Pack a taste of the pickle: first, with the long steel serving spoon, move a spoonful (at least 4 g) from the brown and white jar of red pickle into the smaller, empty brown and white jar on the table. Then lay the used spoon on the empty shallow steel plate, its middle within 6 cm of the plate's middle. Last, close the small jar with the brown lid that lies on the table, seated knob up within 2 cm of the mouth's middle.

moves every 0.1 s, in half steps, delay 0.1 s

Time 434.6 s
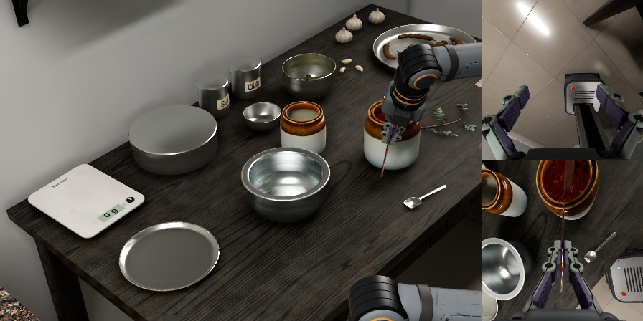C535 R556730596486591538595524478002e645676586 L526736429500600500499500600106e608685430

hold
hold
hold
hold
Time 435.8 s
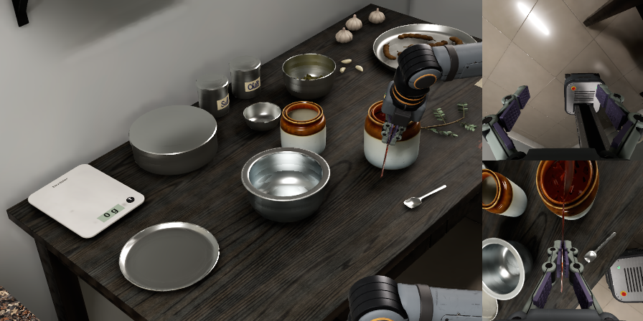C535 R556730596486591538595524478002e645676586 L526736429500600500499500600106e608685430

hold
hold
hold
hold
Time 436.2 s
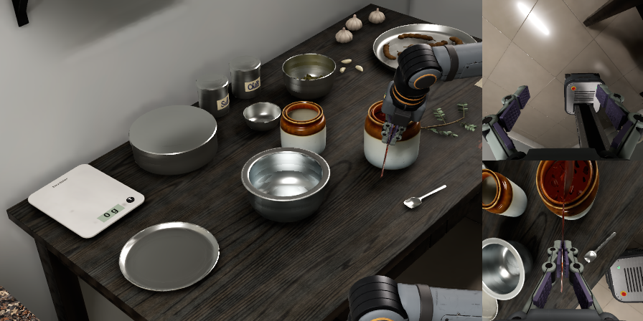C535 R556730596486591538595524478002e645676586 L526736429500600500499500600106e608685430

hold
hold
hold
hold
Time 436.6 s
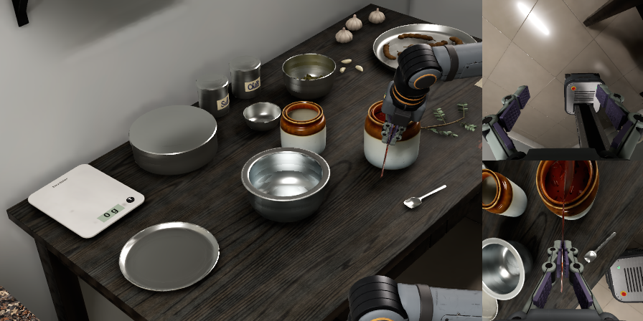C535 R556730596486591538595524478002e645676586 L526736429500600500499500600106e608685430

hold
hold
hold
hold
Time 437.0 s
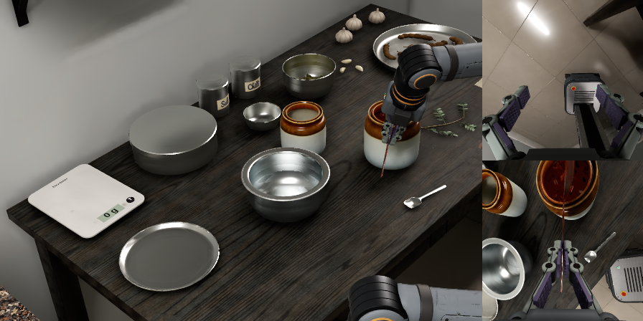C535 R556730596486591538595524478002e645676586 L526736429500600500499500600106e608685430

hold
hold
hold
hold
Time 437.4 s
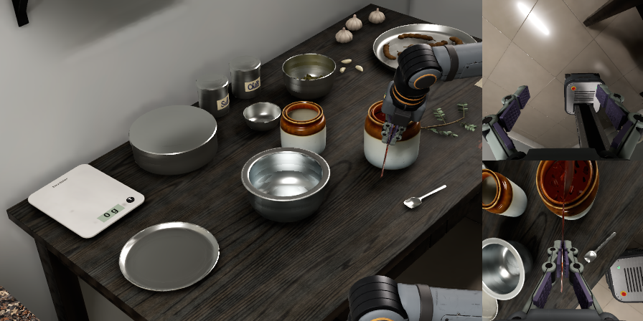C535 R556730596486591538595524478002e645676586 L526736429500600500499500600106e608685430

hold
hold
hold
hold
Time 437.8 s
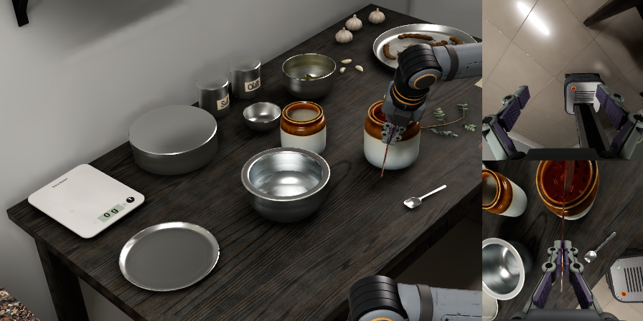C535 R556730596486591538595524478002e645676586 L526736429500600500499500600106e608685430

hold
hold
hold
hold
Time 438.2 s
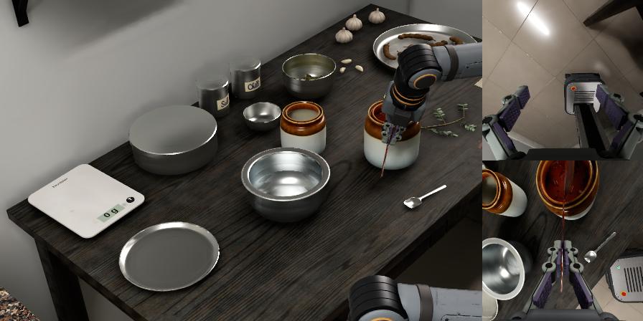C535 R556730596486591538595524478002e645676586 L526736429500600500499500600106e608685430

hold
hold
hold
hold
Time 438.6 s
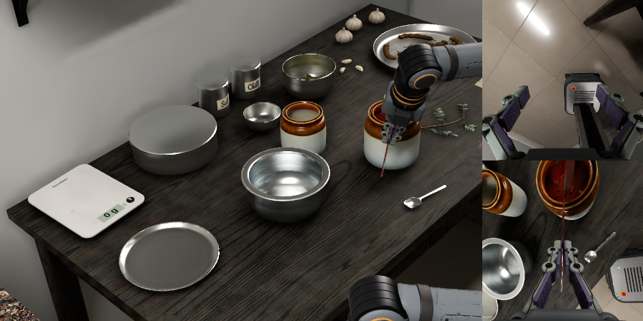C535 R556730596486591538595524478002e645676586 L526736429500600500499500600106e608685430

hold
hold
hold
hold
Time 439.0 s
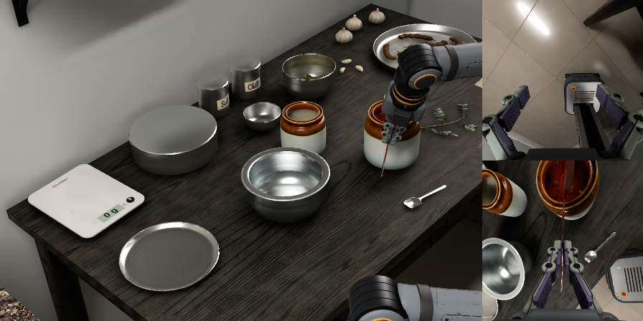C535 R556730596486591538595524478002e645676586 L526736429500600500499500600106e608685430

hold
hold
hold
hold
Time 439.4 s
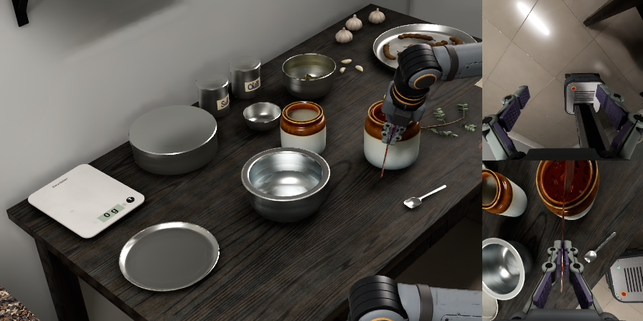C535 R556730596486591538595524478002e645676586 L526736429500600500499500600106e608685430

hold
hold
hold
hold
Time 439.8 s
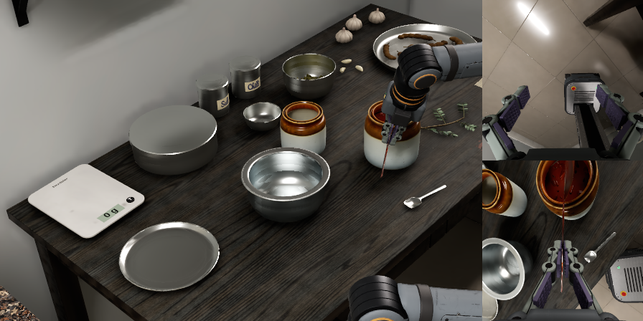C535 R556730596486591538595524478002e645676586 L526736429500600500499500600106e608685430

hold
hold
hold
hold
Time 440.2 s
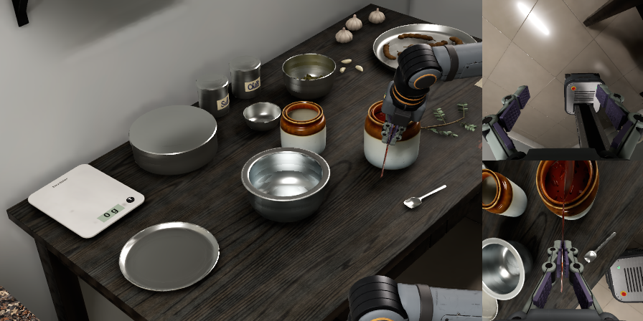C535 R556730596486591538595524478002e645676586 L526736429500600500499500600106e608685430

hold
hold
hold
hold
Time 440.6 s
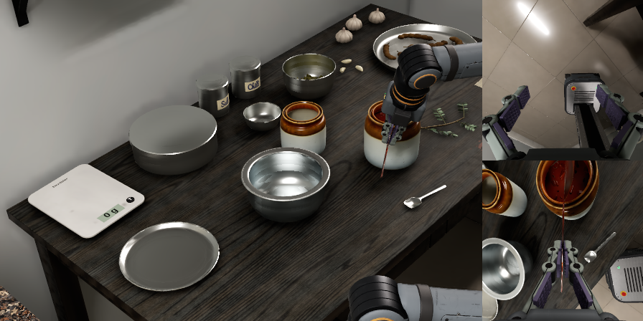C535 R556730596486591538595524478002e645676586 L526736429500600500499500600106e608685430

hold
hold
hold
hold
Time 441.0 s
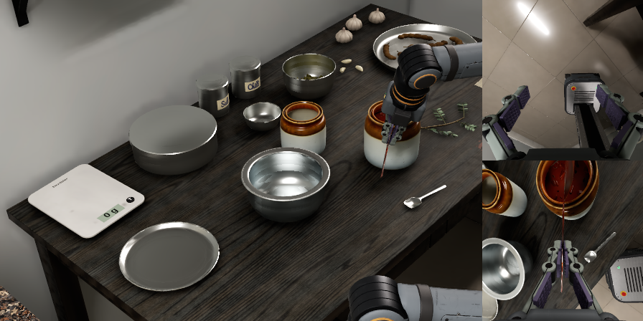C535 R556730596486591538595524478002e645676586 L526736429500600500499500600106e608685430

hold
hold
hold
hold
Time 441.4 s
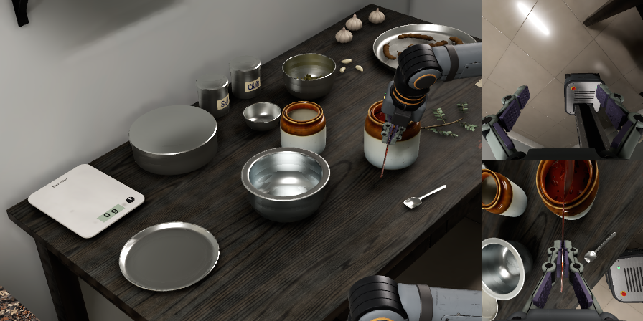C535 R556730596486591538595524478002e645676586 L526736429500600500499500600106e608685430

R494476508503492512500
R481458516505484524500
R469450519502474534500
R460456518497468538500
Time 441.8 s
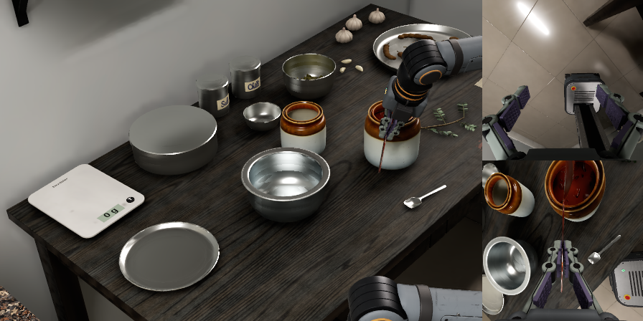C535 R554726598478589539594531483002e646672590 L526737429500600500499500600106e608685430

R454474516488464536500
R451492513482464534500
R453506510475466531500
R460516508472466529500
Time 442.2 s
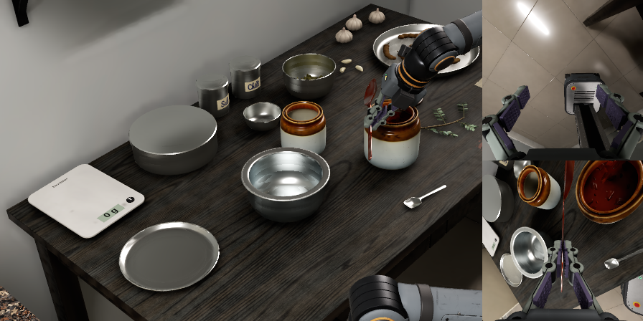C535 R546723601454585527588548498002e648652605 L527736430500600500499500600106e608685430

R473520503469468532500
R484520501468472534500
R497516500469476539500
R504508501472482542500
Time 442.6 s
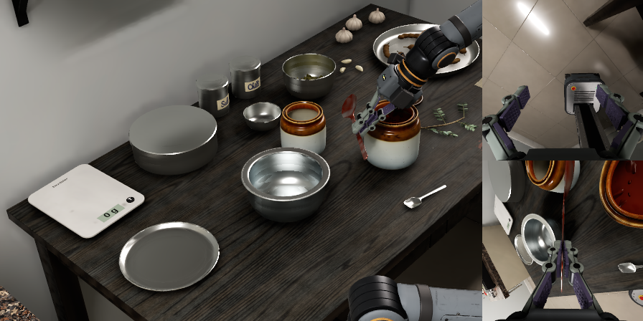C535 R542727601438578503578562503002e646641610 L526736429500600500499500600106e608685430

R507500508479490542500
R511496505486494532500
R510494503493498520500
R508494499497498510500
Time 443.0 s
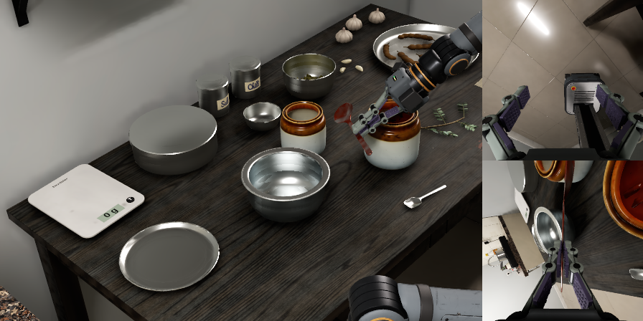C535 R542728602423563490564577499002e649640610 L526736430500600500499500600106e608685430

hold
hold
hold
hold
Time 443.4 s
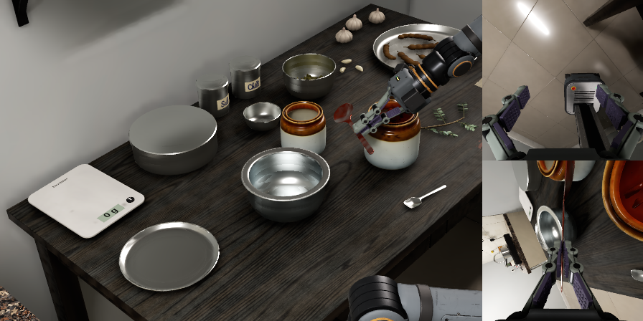C535 R542728602422561489562579499002e650641609 L526736429500600500499500600106e608685430

hold
hold
R502494497
R502494494
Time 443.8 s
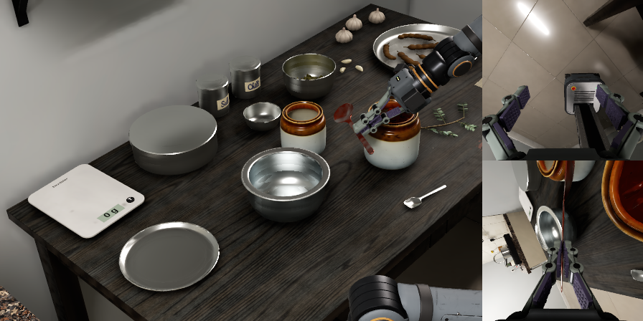C535 R542728602422561489562579499002e650641609 L526736430500600500499500600106e608685430

hold
hold
hold
hold
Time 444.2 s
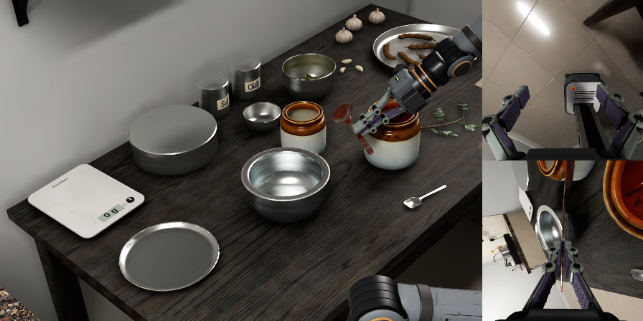C535 R542728601422561489562579499002e650641609 L526736430500600500499500600106e608685430

hold
hold
hold
hold
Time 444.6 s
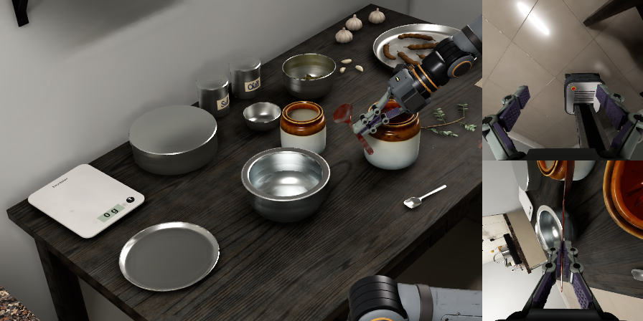C535 R542728601422561489562579499002e650641609 L526736429500600500499500600106e608685430

hold
hold
hold
hold
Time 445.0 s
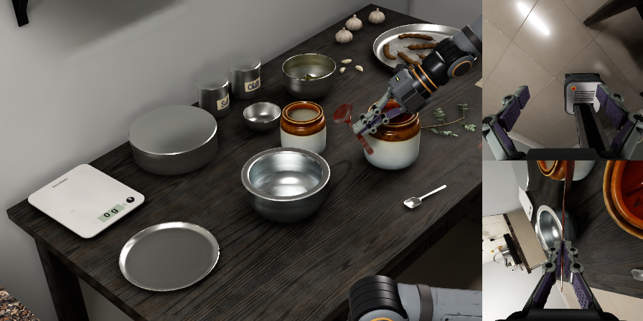C535 R542728601422561489562579499002e650641609 L526736429500600500499500600106e608685430

hold
hold
hold
hold
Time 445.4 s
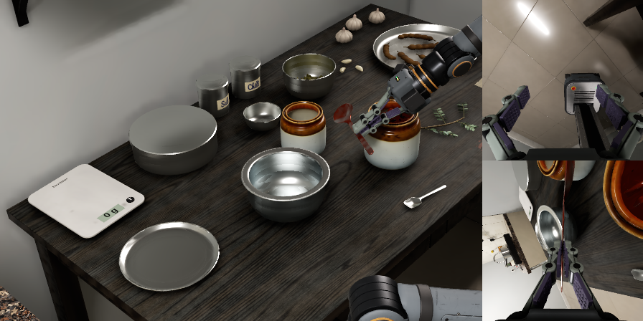C535 R542728601422561489562579499002e650641609 L526736429500600500499500600106e608685430

hold
hold
hold
hold
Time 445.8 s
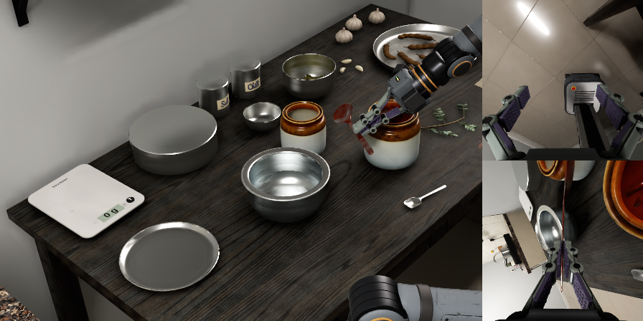C535 R542728601422561489562579499002e650641609 L526736429500600500499500600106e608685430

hold
hold
hold
hold
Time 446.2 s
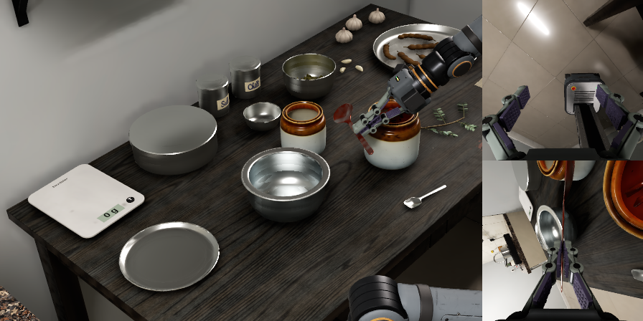C535 R542728601422561489562579499002e650641609 L526736429500600500499500600106e608685430

hold
hold
hold
hold
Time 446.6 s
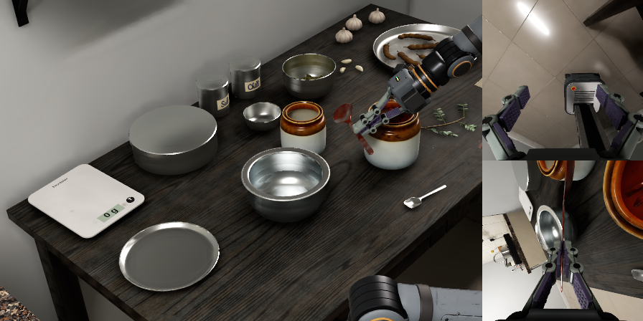C535 R542728601422561489562579499002e650641609 L526736429500600500499500600106e608685430

hold
hold
hold
hold
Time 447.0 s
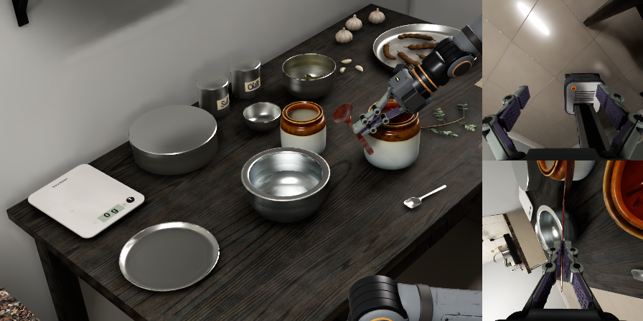C535 R542728601422561489562579499002e650641609 L526736429500600500499500600106e608685430

hold
hold
hold
hold
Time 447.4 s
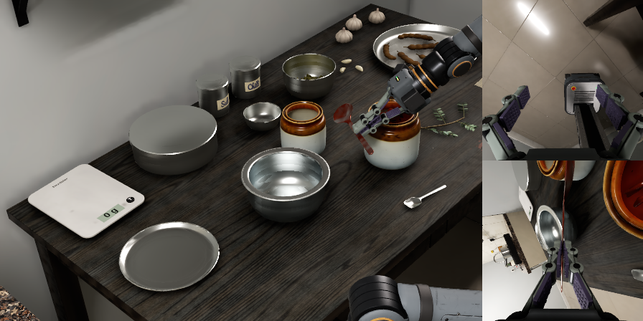C535 R542728601422561489562579499002e650641609 L526736429500600500499500600106e608685430

hold
hold
hold
hold
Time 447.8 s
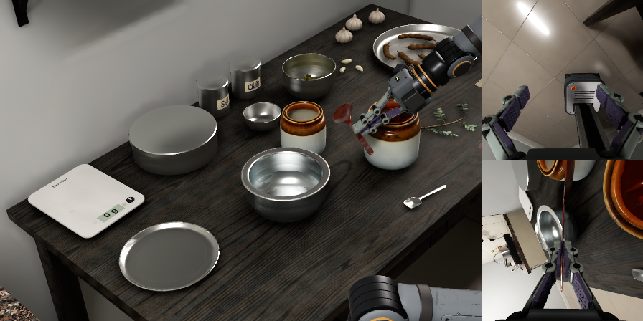C535 R542728601422561489562579499002e650641609 L526736429500600500499500600106e608685430

hold
hold
hold
hold
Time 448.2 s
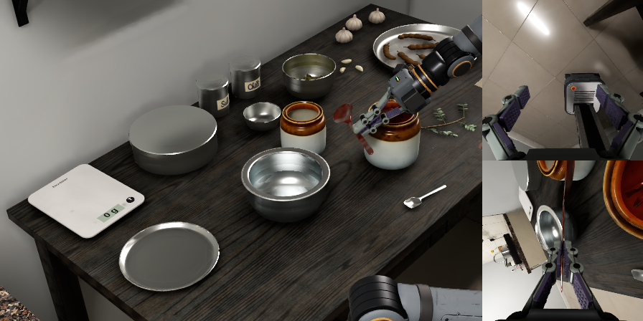C535 R542728601422561489562579499002e650641609 L526736429500600500499500600106e608685430

hold
hold
hold
hold
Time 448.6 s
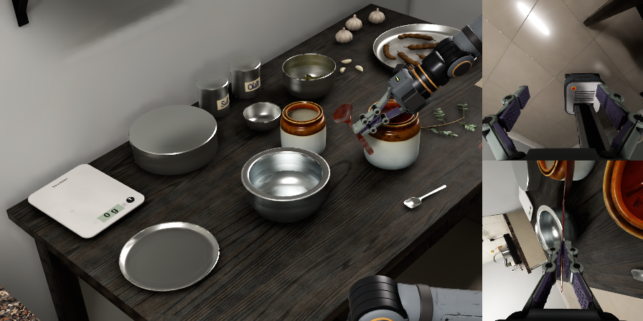C535 R542728601422561489562579499002e650641609 L526736429500600500499500600106e608685430

R515494496498498513500
R525492496496496529500e526512492
R538486496497496542500e537520487
R545480496497498548500
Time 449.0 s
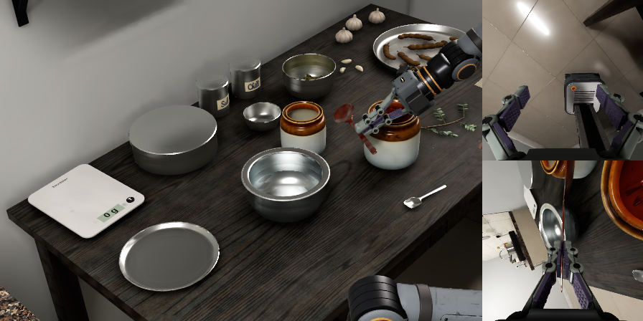C535 R544727601417554486555584498002e652642609 L526736429500600500499500600106e608684430

R550474497499502549500
R551470495499508549500
R555468493497516545500
R558468492495526541500
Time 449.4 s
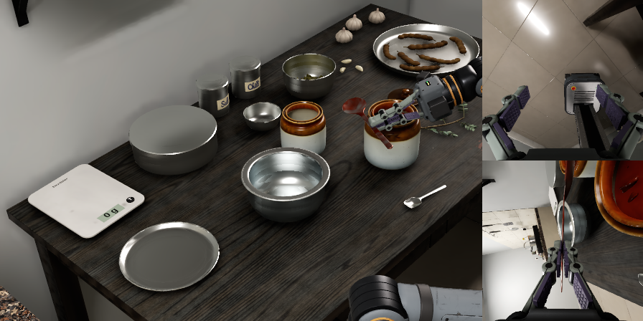C535 R551724601406530487531595497002e659646606 L526736430500600500499500600106e608685430

R556472491488532533500
R550478492481536526500
R539478494477538521500
R526476494475540517500
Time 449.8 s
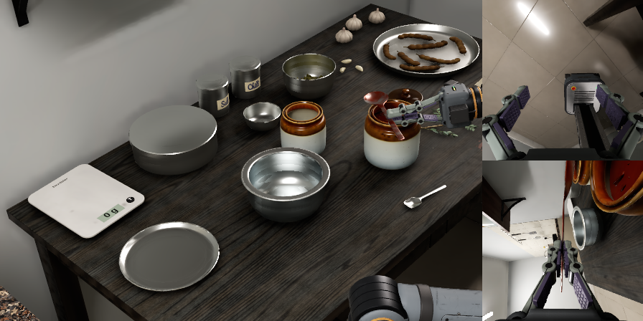C535 R560720600401513503512598486002e668650601 L526736429500600500499500600106e608685430

R511470498474540516500
R498468499474540516500
R489466502474538516500
R483464503473538517500
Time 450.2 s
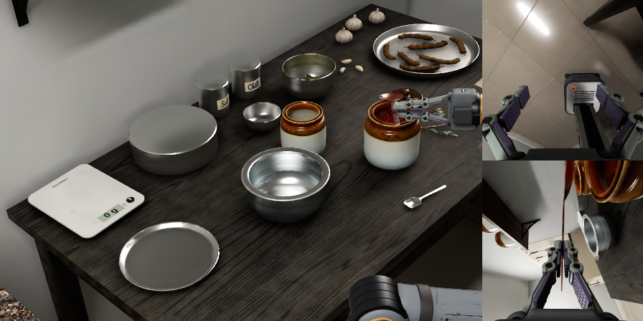C535 R561715600404506526497595469002e674656594 L526736429500600500499500600106e608685430

R479460502473538517500
R474458501471536516500
R471462499469536515500
R470470498468532514500
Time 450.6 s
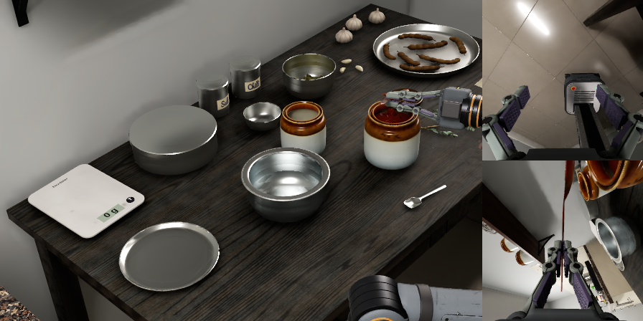C535 R558710600410503543483589457002e675661590 L526736429500600500499500600106e608685430

R471480496466528512500
R473488493467524511500
R482494494474516508500
hold
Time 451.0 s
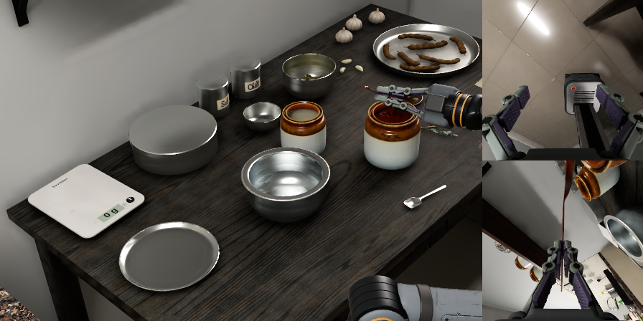C535 R553707600417507556470578446002e673669583 L526736429500600500499500600106e608685430

hold
hold
hold
hold
